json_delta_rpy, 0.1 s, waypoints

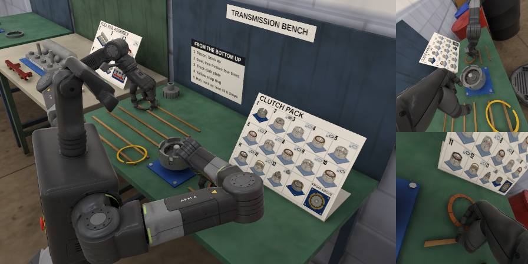R 440 32 861, -12 2 -99, 98 -16 -12, 1, tips 18 34 107, 19 55 108, 6 45 63, -10 43 56, -22 42 51. L 310 338 1088, 0 -1 -100, -64 77 -1, 33, tips 15 -14 124, 15 -80 125, 6 -44 74, -10 -40 66, -21 -39 60. Base. Camera -8 -758 1713, 37 75 -55, 90 -43 2

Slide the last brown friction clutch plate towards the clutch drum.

{"right": {"position": {"x": -44.1, "y": 1.5, "z": 0.0}, "rotation": {"roll": -0.3, "pitch": -1.2, "yaw": 0.1}, "grip": 0.00, "thumb": {"thumb_x": 0.5, "thumb_y": 6.6, "thumb_z": -3.6}, "index": {"index_x": 1.9, "index_y": -6.8, "index_z": -4.6}, "middle": {"middle_x": 0.0, "middle_y": 0.0, "middle_z": -0.1}, "ring": {"ring_x": -0.3, "ring_y": -0.6, "ring_z": 0.2}, "little": {"little_x": 0.7, "little_y": -0.8, "little_z": 0.7}}, "left": {"position": {"x": -0.2, "y": -0.2, "z": -0.2}, "rotation": {"roll": 0.0, "pitch": 0.4, "yaw": -0.3}, "grip": 0.35, "thumb": {"thumb_x": -0.1, "thumb_y": 0.3, "thumb_z": 0.1}, "index": {"index_x": 0.0, "index_y": 0.2, "index_z": 0.0}, "middle": {"middle_x": 0.1, "middle_y": 0.0, "middle_z": -0.3}, "ring": {"ring_x": 0.1, "ring_y": 0.4, "ring_z": -0.2}, "little": {"little_x": 0.3, "little_y": 0.0, "little_z": -0.4}}, "base": {"forward": -0.1, "left": 0.1, "turn_left": 0.0}}
